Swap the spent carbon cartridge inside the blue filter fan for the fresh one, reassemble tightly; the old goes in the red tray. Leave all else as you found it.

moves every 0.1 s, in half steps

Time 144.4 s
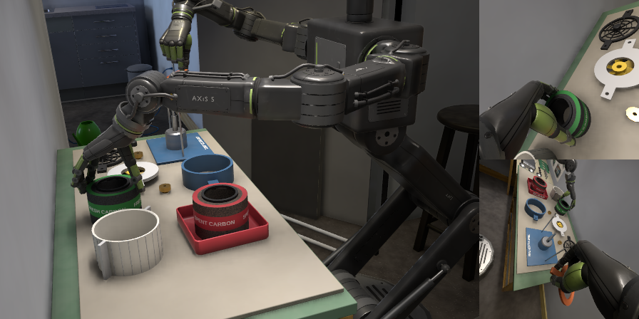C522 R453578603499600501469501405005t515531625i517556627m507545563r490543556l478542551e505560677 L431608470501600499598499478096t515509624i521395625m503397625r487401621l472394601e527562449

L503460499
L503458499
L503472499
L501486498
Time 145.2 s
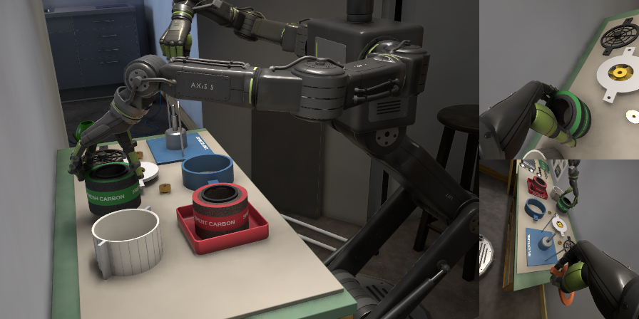C522 R453578603499600501469501405005t515531625i517556627m507545563r490543556l478542551e505560677 L430601470500600499598499478096t516510624i521396625m504398625r487402622l472394601e527559449

L510474534
L515458558
L520446577500498500500
L522440585e490458517
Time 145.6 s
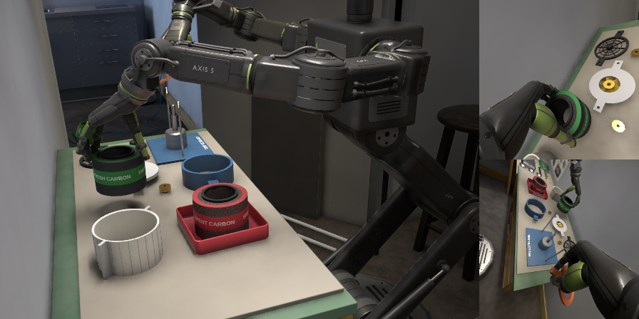C522 R453578603499600501469501405005t515531625i517556627m507545563r490543556l478542551e505560677 L433593482500600499598500479096t515510624i521396625m504397625r487402622l472394601e527555450

L523440588501498498500e486456524
L522442589e483460529
L523444590501498498500e483462532
L523442590e484462535
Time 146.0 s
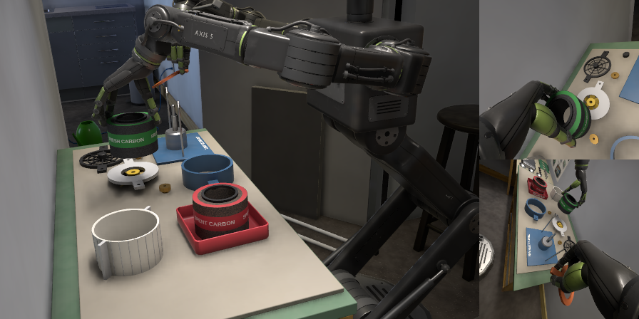C522 R453578603499600501469501405005t515531625i517556627m507545563r490543556l478542551e505560677 L437581501501600500598499480096t515510624i521396625m504397625r487402622l472394601e524545455

L523444590502498501500e481462540
L523446590502498501500e481462544
L523448590500498500500e479462551
L524450593501498498500t499474504r501502500e478464557
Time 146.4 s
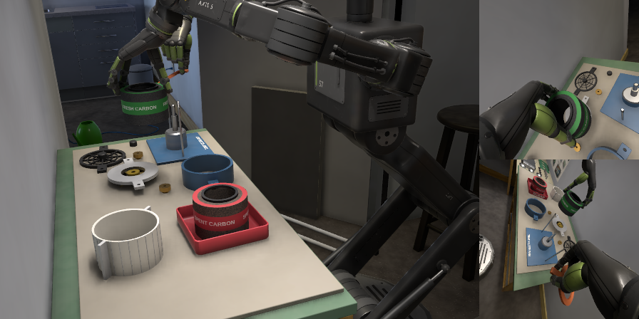C522 R453578603499600501469501405005t515531625i517556627m507545563r490543556l478542551e505560677 L442570521501600500598499482096t515510624i521396625m504397625r487402622l472394601e520537465

L524454593501498498500e481464560
L525460596e483466564
L524466593502498501500
L524474593502496501500
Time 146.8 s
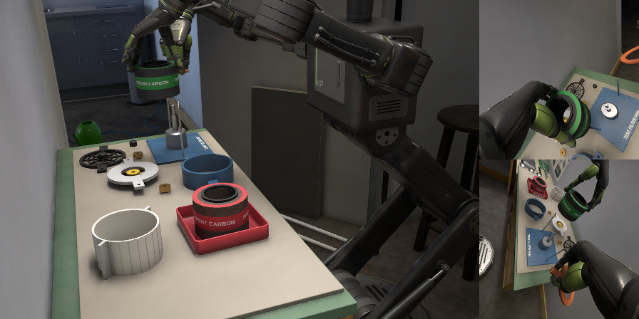C522 R453578603499600501469501405005t515531625i517556627m507545563r490543556l478542551e505560677 L446562542501600500599499484096t515510624i521396625m504397625r488402621l472394601e516530478

L522486585
L519500574
L517514559
L514530543500498500500e492504530
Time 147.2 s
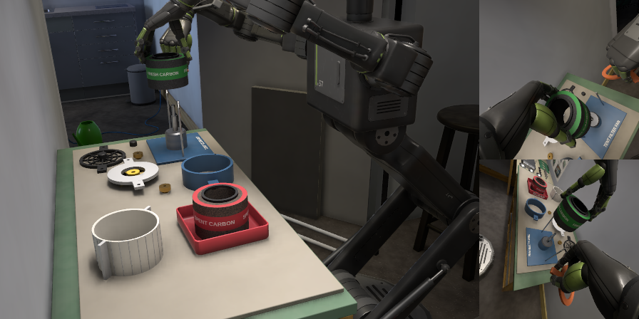C522 R453578603499600501469500405005t515531625i517556627m507545563r490543556l478542551e505560677 L449562559501600500599499485096t515510624i521396625m504397625r488402621l472394601e513528490

L510544529e491510520
L507544516e490514508
L505538508503500499500e492514502
L503520502e495510501
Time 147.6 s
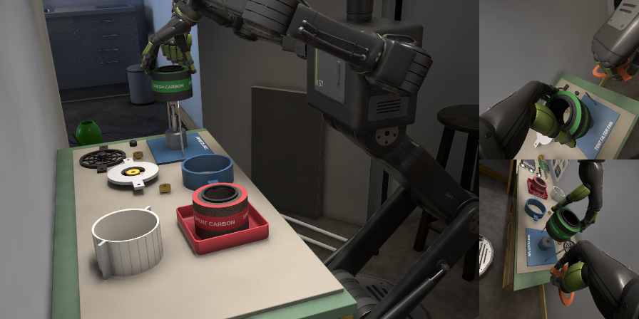C522 R453578603499600501469500405005t515531625i517556627m507545563r490543556l478542551e504560677 L451572563501600501599499486096t515510624i521396625m504397625r488402621l472394601e512530492

hold
hold
hold
hold
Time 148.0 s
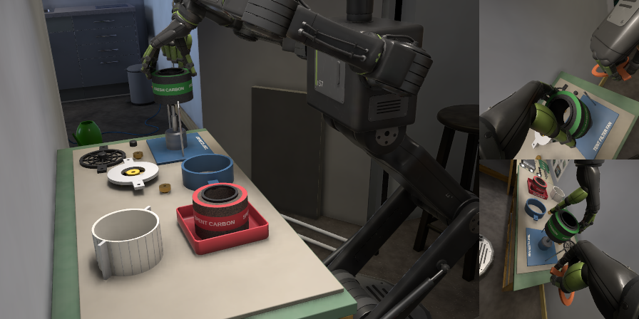C522 R453578603499600501469500405005t515531625i517556627m507545563r490543556l478542551e505560677 L451573564502600501599499486096t515510624i521396625m504397625r488402621l472394601e511531491

L503496495
hold
hold
hold
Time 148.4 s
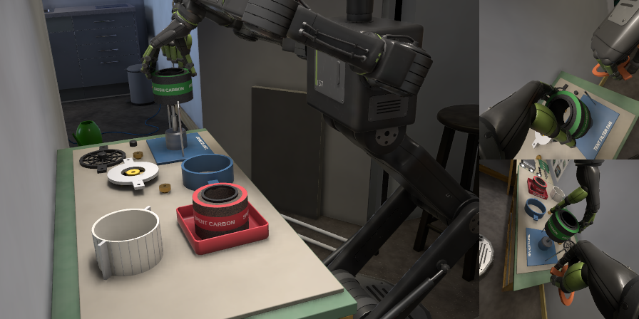C522 R453578603499600501469501405005t515531625i517556627m507545563r490543556l478542551e505560677 L451573563502600501599499486096t515510624i521396625m504397625r488402621l472394601e511531491

L501508498499498502500t500475504m502511501r500501500
L497524498
L497542498
L501550498
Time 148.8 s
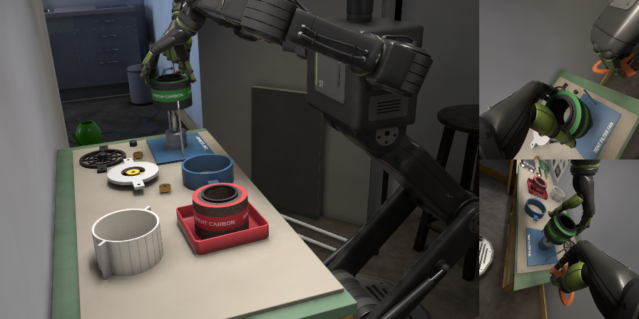C522 R453578603499600501469500405005t515531625i517556627m507545563r490543556l478542551e505560677 L450578563501600501599499487096t515510624i521396625m505397626r488402621l472394601e510533491

L504556498
L504556498
L503550499e492516505
L503540499e495512504
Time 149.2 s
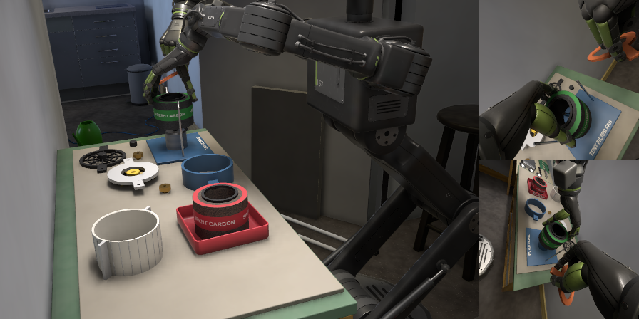C522 R453578603499600501469501405005t515531625i517556627m507545563r490543556l478542551e504560677 L450591563501600501599499487096t515510624i521396625m505397626r488402621l472394601e509538490

L503526499
L504520498t501475504i498515504m500511501
L502526497
L503536499
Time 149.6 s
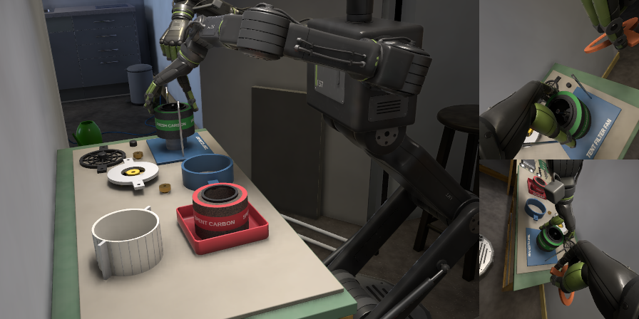C522 R453578603499600501469500405005t515531625i517556627m507545563r490543556l478542551e504560677 L450597563501600501599499487096t515510624i521396625m504398626r488402621l472394601e508541489

L503538499
L503536499
L504528498
L504516498
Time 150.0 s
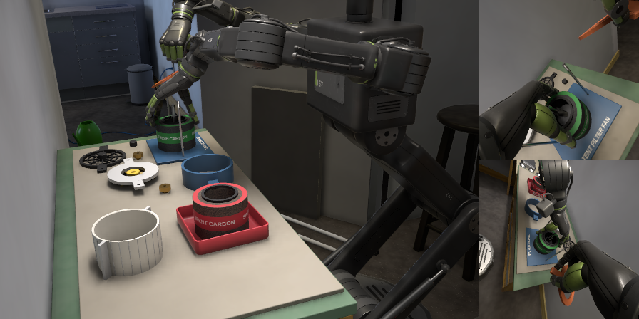C522 R453578603499600501469500405005t515531625i517556627m507545563r490543556l478542551e504560677 L450606563501600501599499487096t515511624i521397625m504398626r488402621l472394601e506546489

hold
L503502499i498514503m501508500
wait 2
Lt501481504i499510503m501506500
Lt500494502i500503501m500502500
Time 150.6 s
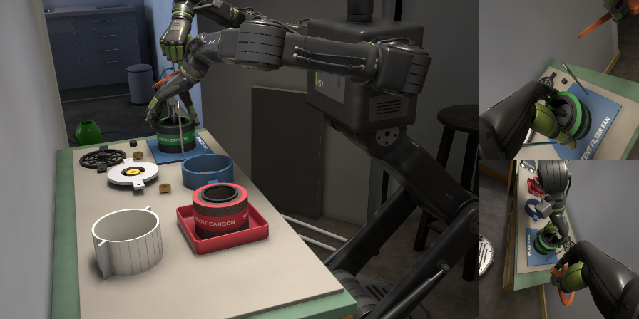C522 R453578603499600501469500405005t515531625i517556627m507545563r490543556l478542551e504560677 L450606563500600501599500487096t515511623i520397625m504399626r488403621l472394601e506546489

Lt500501500i500498500m500499500r500499500l500499499
Lt500502499i500496499m500497500r500496500l500497498
L504500498498500499500t500504498i500494498m500495499r500494500l500494496
Lt500507495i500491495m500489495r500484496l500493495
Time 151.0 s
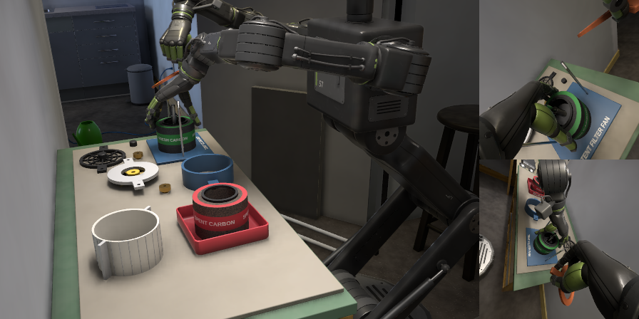C522 R453578603499600501469501405005t515531625i517556627m507545563r490543556l478542551e504560677 L450607563501600500599499487096t515515622i520393624m503395626r488399621l472391599e506546490

Lt500505496i500494496r500487496l500498499
Lt500502498
Li501499499m501499499
Lt500499500
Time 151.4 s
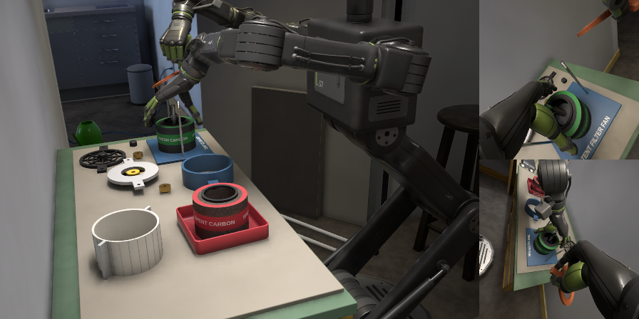C522 R453578603499600501469500405005t515531625i517556627m507545563r490543556l478542551e504560677 L450607563501600500599499487096t515519619i521387620m504386621r488386618l472389598e506546490

hold
L503496499
L503494499
L503482499
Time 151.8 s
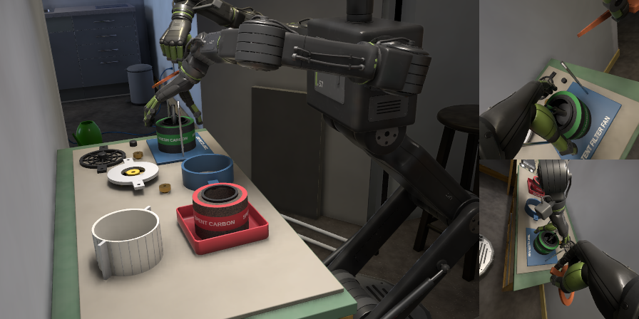C522 R453578603499600501469500405005t515531625i517556627m507545563r490543556l478542551e504560677 L450606563501600500599499487096t515519619i521387620m504387621r488386618l472389598e506546490

L501470498t500503498i500495497m500494497r500495496l500495496
L502458497t500506497e506476501
L503450490
L501450475500498500500i500498499
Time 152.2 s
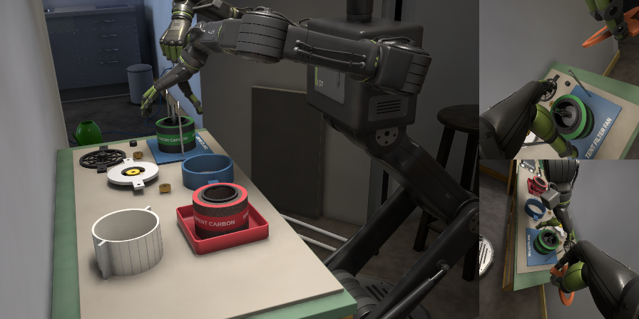C522 R453578603499600501469500405005t515531625i517556627m507545563r490543556l478542551e504560677 L450598562501600500599499487096t515524617i521382617m504381618r488381614l472385594e508542489

L500460456500496500500t500501499
L500468433
L500474414500496500500
L498482401500496500500e531492432
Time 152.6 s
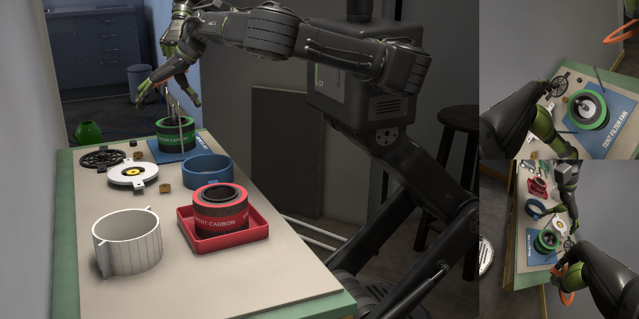C522 R453578603499600501469500405005t515531625i517556627m507545563r490543556l478542551e504560677 L449592549501600500599499490096t515525616i521382617m504381618r488381614l472384594e512539479

L496488397499496502500
L497494396499496502500
L498498397500496500500
L497500396500496500500
